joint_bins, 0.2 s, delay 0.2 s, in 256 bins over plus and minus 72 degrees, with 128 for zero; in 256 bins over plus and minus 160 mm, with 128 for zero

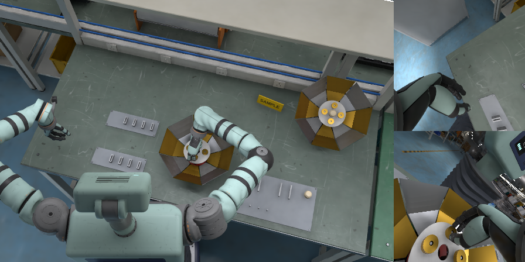R joints 57 52 -67 90 143 -105 -73, 376 -191 124, -1 0 -100, -86 50 1, 11, tips 13 28 104, 20 51 105, 5 51 105. L joints 96 80 -111 104 -97 78 -70, 429 320 217, -1 -59 -80, 15 -80 59, 16, tips 13 -25 105, 20 -54 105, 6 -54 106. Torso joints 336. Base. Camera -234 -222 1718, 41 1 -91, 0 -100 -1

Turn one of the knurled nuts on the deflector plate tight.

127 127 128 127 129 128 127 36 128 128 128 128 128 128 128 128 128 128 128 128 128 128 128 128 53 128 128 128 128 128 128 128 128 128 128 128 128 128
